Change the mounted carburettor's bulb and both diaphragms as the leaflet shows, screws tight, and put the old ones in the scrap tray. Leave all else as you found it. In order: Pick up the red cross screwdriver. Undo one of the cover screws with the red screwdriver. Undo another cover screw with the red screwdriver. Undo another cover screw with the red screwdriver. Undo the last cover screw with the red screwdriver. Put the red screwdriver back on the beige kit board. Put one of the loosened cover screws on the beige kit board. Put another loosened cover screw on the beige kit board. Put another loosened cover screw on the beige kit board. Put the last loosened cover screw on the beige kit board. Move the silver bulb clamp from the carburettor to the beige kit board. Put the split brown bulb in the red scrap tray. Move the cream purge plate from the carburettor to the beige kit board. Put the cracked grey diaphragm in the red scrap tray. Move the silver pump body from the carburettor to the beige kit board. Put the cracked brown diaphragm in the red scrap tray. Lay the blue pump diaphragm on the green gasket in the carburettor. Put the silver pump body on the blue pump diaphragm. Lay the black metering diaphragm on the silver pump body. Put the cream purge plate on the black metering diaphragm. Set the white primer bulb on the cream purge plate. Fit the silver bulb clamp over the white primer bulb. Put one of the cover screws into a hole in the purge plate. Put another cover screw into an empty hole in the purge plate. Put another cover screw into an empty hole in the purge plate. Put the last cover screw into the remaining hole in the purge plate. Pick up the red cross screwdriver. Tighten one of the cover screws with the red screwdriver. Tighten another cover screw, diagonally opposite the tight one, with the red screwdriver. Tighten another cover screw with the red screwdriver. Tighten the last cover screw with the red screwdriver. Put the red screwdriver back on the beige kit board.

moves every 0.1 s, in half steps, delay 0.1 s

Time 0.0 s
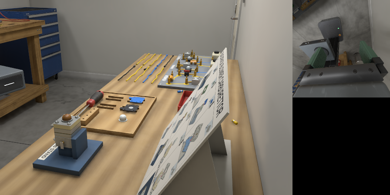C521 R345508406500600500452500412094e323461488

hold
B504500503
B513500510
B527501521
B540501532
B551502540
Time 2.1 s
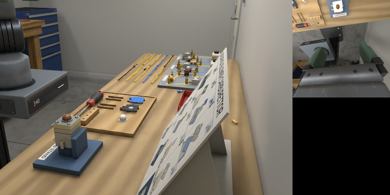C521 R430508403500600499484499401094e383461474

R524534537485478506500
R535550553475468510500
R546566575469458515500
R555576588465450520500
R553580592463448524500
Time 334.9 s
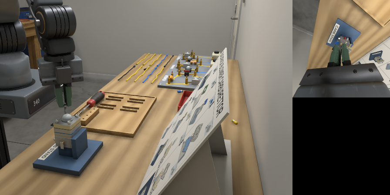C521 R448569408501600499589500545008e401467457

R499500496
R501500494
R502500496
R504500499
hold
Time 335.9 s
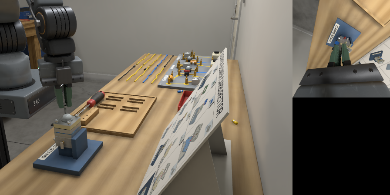C521 R448569408501600499589500545008e401468457

hold
hold
hold
R500510500
R500520500
R500524500
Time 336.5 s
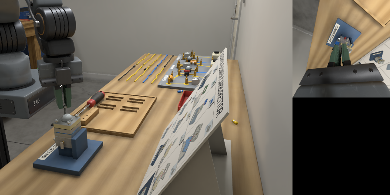C521 R448570408501600499589499545008e402468456

R500522500
R500514500
hold
hold
hold
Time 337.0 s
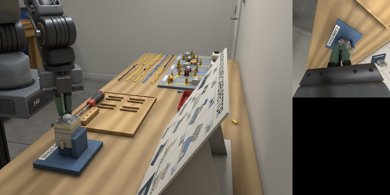C521 R448574408501600499589500545008e403469455

R500500500500500500508
hold
hold
hold
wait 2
R500486500500500500532
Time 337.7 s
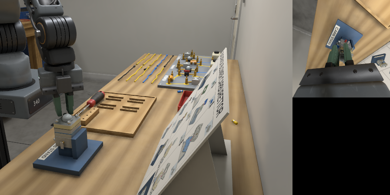C521 R448574408501600499589500545016e403469455

R501474504497502500500
R502470523490506502500
R503478549480512507500
R505492577469520507500
R508502597460524506500
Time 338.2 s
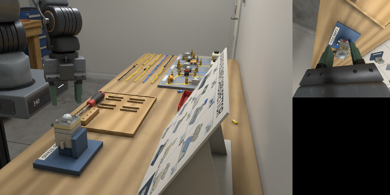C521 R449569417497599485593508537048e399465464

R508510605457526506500
R507512603456528504500
R507512603454528501500
R510512611450526499500
R509512614449526497500
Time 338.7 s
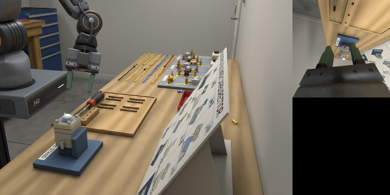C521 R450571446488585448598519509048e403464478

R510512615448526495500
R509510616447524494500
R508510619445522492500
R509512616449520490500
R507514607453516489500
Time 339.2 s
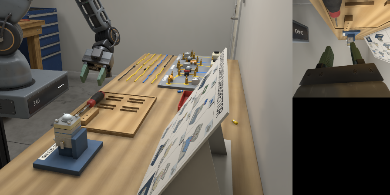C521 R452574476480553418598509482048e421476499

R505518587463512492500
R505526560475508496500
R505530535487506499500
R504532519
R502524510
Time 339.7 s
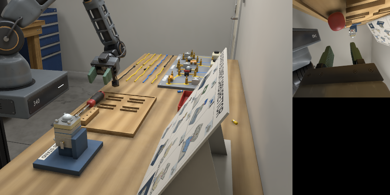C521 R453580491477536410597500475048e430489513

R501512504
hold
hold
R504508499500504500500
R507518500500508500500
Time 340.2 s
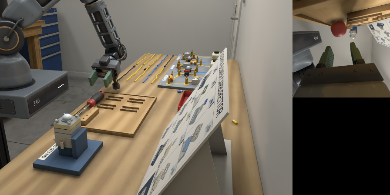C521 R454582492476536410597500474048e431491514

R508528497500508500500
R504530492500506500500
R498532484500504500500
R496530481
R493526480
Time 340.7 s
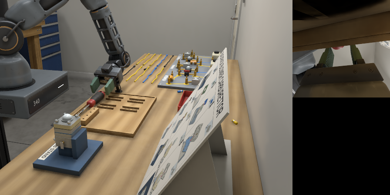C521 R454590489471536411595500469048e436497514

R494520485
R496512491
hold
hold
hold
R504488509
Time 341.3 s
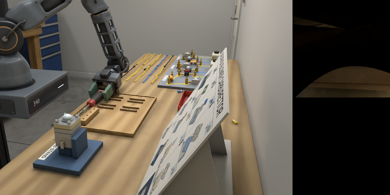C521 R453593487471536411595500469048e437498514

R507476520
R509462530
R513456535
R513460532
R507470524
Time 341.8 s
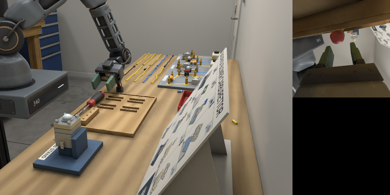C521 R456584494472536411595500470048e433494515

R504484512
R501494504
hold
hold
R495500489
R491500480500498500500
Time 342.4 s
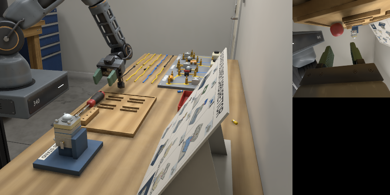C521 R456582495471536411595500470048e432492515

R488500476500496500500
R489500481500494500500
R494500487
hold
hold
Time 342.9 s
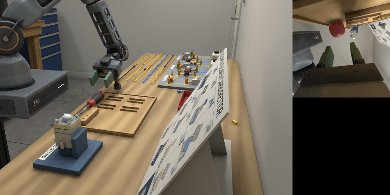C521 R454582491474536410596500472048e431490513

R500500500
R499502498
R497508492
R497518485
R495526479
R494528477
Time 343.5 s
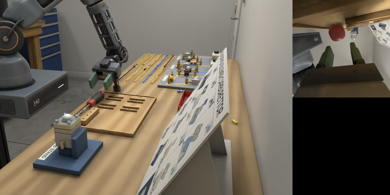C521 R453585489474536410596500472048e433492513

R493530476
R494530475
R497528478502502499500
R496522483
R496512491
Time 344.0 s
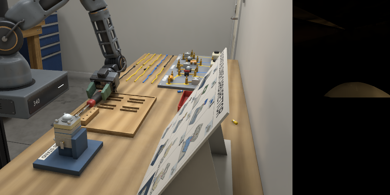C521 R452593483473537411596500471048e437496512

hold
R500500500
hold
R500500500500500500460
R500500500500500500460
R500500500500500500460
hold
R500500500500500500460
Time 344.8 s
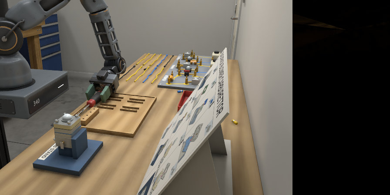C521 R452593482473537411596500472039e437496512

R500500500500500500465
hold
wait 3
R500488500
R500474497
R501450494503500498500
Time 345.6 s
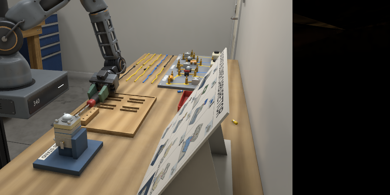C521 R452592482474537411596500472033e436494511

R502428489508500494500
R503404473527502486500
R504388453544504476500
R502384433557506470500
R498390421559506469500
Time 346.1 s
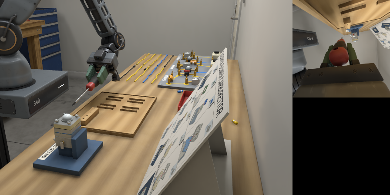C521 R453569475478560423595495469033e412468492

R498392413561506469500
R496398405564508469500
R494408394565510471500
R491412384567510470500
R490424375565510471500
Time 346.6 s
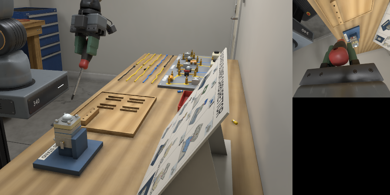C521 R452543450496596473590492458033e378460481

R493438368562512473500
R498454365557514477500
R506472366546516482500
R512488379531516488500
R520500403514516495500
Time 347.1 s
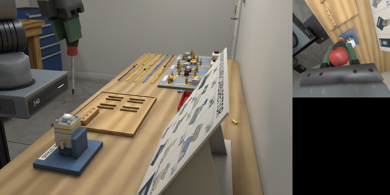C521 R452530416516596522583498444033e391463465

R520508427503514498500
R514516458498510501500
R509520479498506501500
R505522494
R502520499
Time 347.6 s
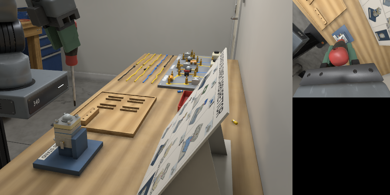C521 R456533402520595523577499437033e397466456

R500512500
hold
R500500500
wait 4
R500504500
R500510500499500498500
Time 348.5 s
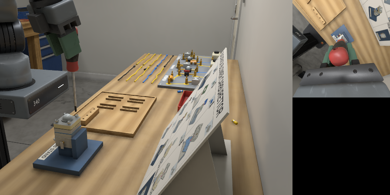C521 R456535402520595523577499437033e397467456

R500516500
R500514500500504500500
R501510502500522500500
R498504501500542500500
R498504504500552500500
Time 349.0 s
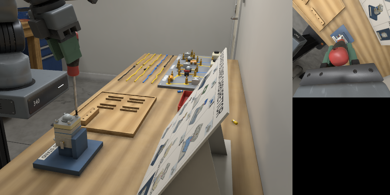C521 R456538402523595521571499429033e396466457

R498502504500556500500
R499502508500576500500
R501502512500600500500
R501502512501610502500
R504502509503608500500
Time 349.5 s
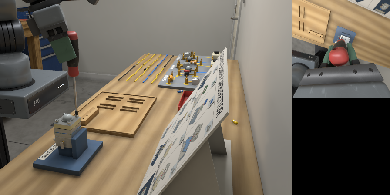C521 R455538404531595500508497400033e390462467

R505502507504604499500
R506502505503602498500
R506502505502600499500
R508502504502600499500
R508502501503602498500
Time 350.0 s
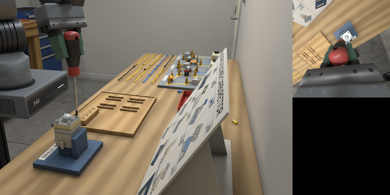C521 R456538405518595475425497434033e389462471

R509502499502608496500
R509502499500612497500
R509502496500614497500
R508502494500612497500
R505502494498614497500
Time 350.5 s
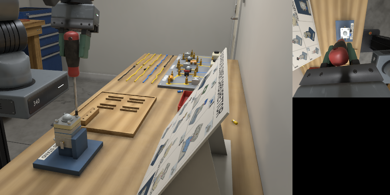C521 R458538405490595472404498527033e399465466

R505502494498616497500
R503502490499616498500
R502502489499614498500
R500502490497616500500
R498502494496614501500
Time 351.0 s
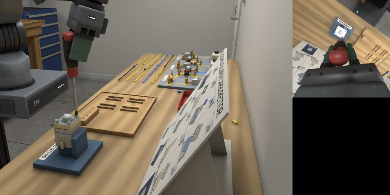C521 R459538403471595495475497597033e410471456

R498502494497614500500
R499502496498596501500
R500502497498554501500
hold
R501502502499502498500
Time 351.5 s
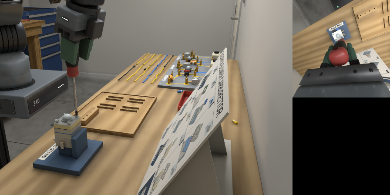C521 R459538402474595516548499588033e411474451

R500502500
hold
R500498500
R500490500
R501484502500480500500
R501486504500436500500
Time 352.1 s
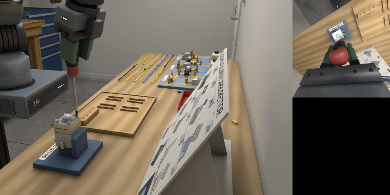C521 R459537402474595515548499588033e410473451

R503494508500398500500
R500498510500382500500
R499498508500378500500
R496498508500378500500
R495500506500380500500
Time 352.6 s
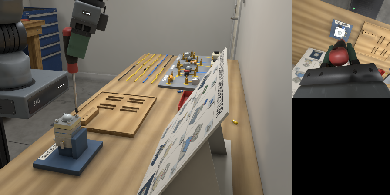C521 R459536404473595488456499590033e405468461

R493500505500378500500
R492498503500378500500
R492498503500378500500
R491498501501384502500
R492500499501388502500
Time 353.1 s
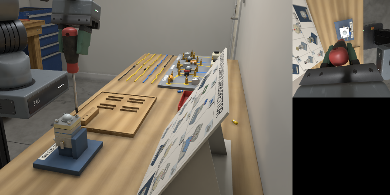C521 R457536405499595470400500501033e392462470

R493500497500392500500
R495500496500394500500
R494498495500396500500
R495500493500398500500
R497500492500396500500
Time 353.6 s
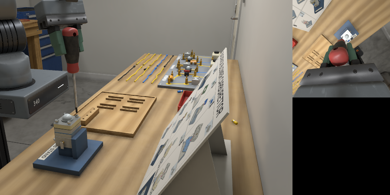C521 R455536404525595482441500419033e387461471

R498500494498392501500
R500498493497386500500
R501500492499380498500
R504500492500378500500
R504500492500376500500
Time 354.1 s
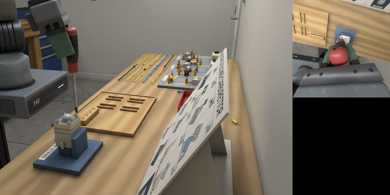C521 R455536402529595511538499407033e393464461

R507500495500378500500
R507502495499390498500
R505504497499422498500
R502506499500458500500
R498510501
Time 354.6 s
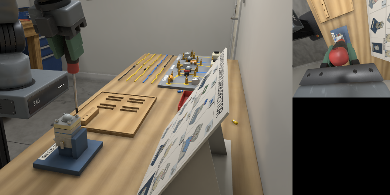C521 R457536401510595529596498472033e401469452

R498514501500510500500
R498510501500538500500
R498504501500548500500
R498502501500530500500
R500502500
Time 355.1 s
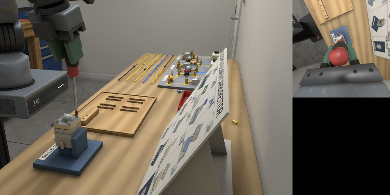C521 R456538402516595526588498453033e399468454

R500502500500502500500
hold
R498502501500518500500
R496502505500562500500
R494502509501600502500
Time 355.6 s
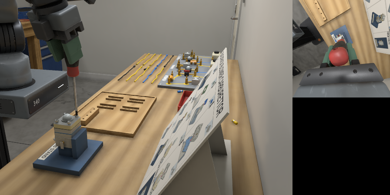C521 R456538402519595525582498443033e397467456

R496502512501616502500
R500502510501616502500
R501502509503616500500
R503502508504614499500
R505502507504608499500
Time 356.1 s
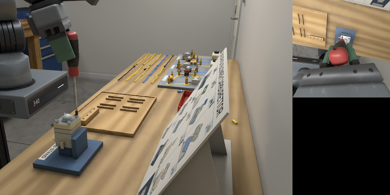C521 R455538404531595495492498400033e389462469

R506502505503604500500
R506502505502600499500
R508502504503600498500
R508502501503602498500
R508502501503604498500
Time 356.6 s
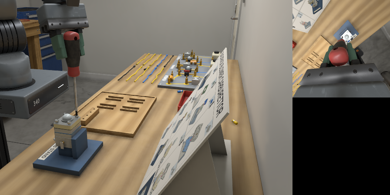C521 R456538405515595473415498447033e390462471

R509502499500610497500
R509502499500614497500
R508502494500616497500
R507502493500616497500
R505502494498618497500
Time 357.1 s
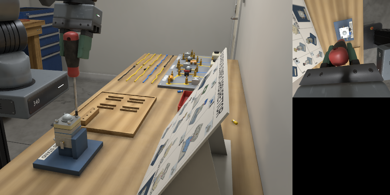C521 R458538405485595474410498544033e401466464

R504502492496620498500
R503502490497620500500
R500502490499618498500
R499502491497618500500
R498502494497620500500
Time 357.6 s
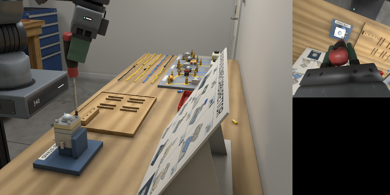C521 R459538403470595501495498600033e410472454

R499498496498596501500
R499488498498552501500
R501484502497494500500
R502488506499432498500
R501496509500394500500
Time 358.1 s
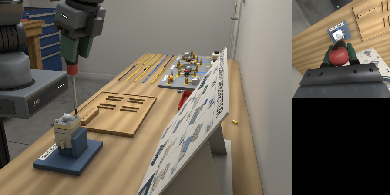C521 R459536403473595512538499593033e410473453

R500498510500380500500
R499498508500380500500
R497498507500378500500
R495500506500380500500
R492500506500380500500
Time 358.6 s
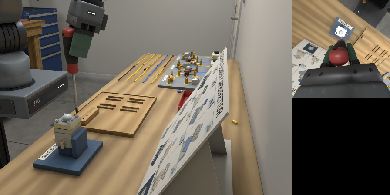C521 R459536405477595481436500577033e403466463

R492498503500378500500
R492498503501378502500
R493498500501382502500
R492500499500386500500
R492500496500394500500
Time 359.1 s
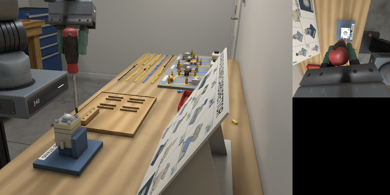C521 R457536405506595470402500479033e390462471

R492500496500396500500
R495498496500398500500
R497498495500396500500
R497498492498396501500
R499502491498390501500
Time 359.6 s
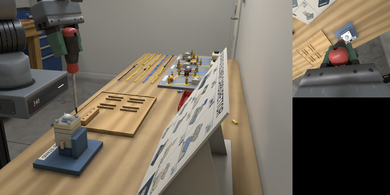C521 R455536404528595487459500409033e388462470

R500500493500384500500
R501500492500380500500
R504500492499378498500
R505500494499378498500
R507500495500378500500
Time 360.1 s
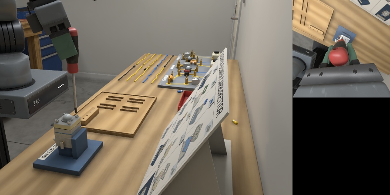C521 R455536402525595517559499419033e396466458

R507502495500394500500
R503504498500428500500
R500506500499462498500
R500512500
R500514500500512500500
